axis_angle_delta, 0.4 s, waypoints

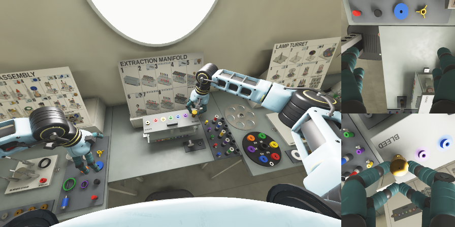R 516 -170 172, -2 6 -100, 36 93 4, 18, tips 18 -16 131, 19 18 131, -19 7 127, -19 -4 127. L 313 275 219, 0 -1 -100, 100 10 0, 112, tips 19 66 131, 19 -66 131, -19 -66 131, -19 66 131. Base. Head -5 55. Camera 125 -6 718, 57 -5 -82, -9 -100 0

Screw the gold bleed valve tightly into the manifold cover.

right position: 0.1 0.2 0.1; rotation: -0.65 -0.29 0.70 4.1; gripper: 0.4; thumb: 0.0 0.4 -0.1; index: 0.0 -0.8 -0.2; middle: 0.0 -0.3 -0.1; ring: 0.0 0.3 -0.1
left position: 0.0 0.0 0.0; rotation: 1.00 0.01 -0.06 0.1; thumb: 0.0 0.0 0.0; index: 0.0 0.0 0.1; middle: 0.0 0.0 0.1; ring: 0.0 0.0 0.0
base: 0.0 0.0 0.0
head: -0.2 -0.1
